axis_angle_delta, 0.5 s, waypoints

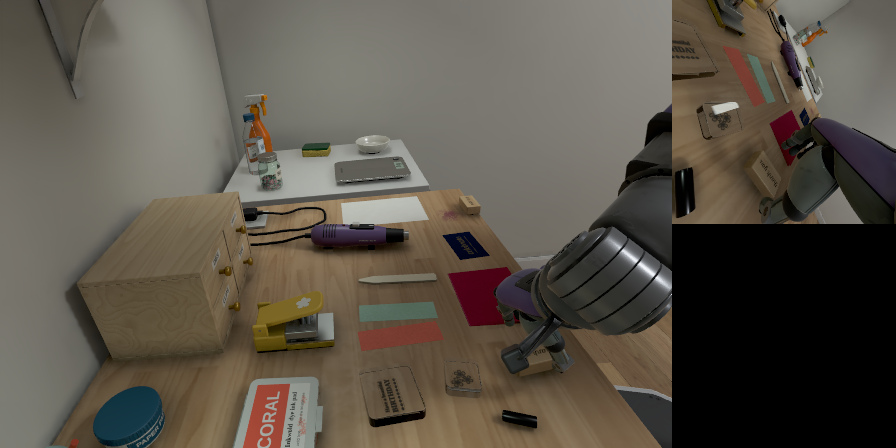R 225 370 52, -16 -34 -93, 86 -50 3, 70, tips 15 5 122, 21 90 123, 4 90 123, -13 90 120, -28 91 104. Camera 121 802 443, 64 -61 -47, -72 -68 -9

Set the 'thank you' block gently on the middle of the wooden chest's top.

position: -0.1 -0.1 -3.0; rotation: -0.74 -0.66 -0.12 0.4; gripper: 3.8; thumb: 0.0 1.3 0.0; index: 0.0 -1.9 0.0; middle: 0.0 -2.0 0.0; ring: 0.0 -1.8 0.0; little: 0.0 -1.7 0.4
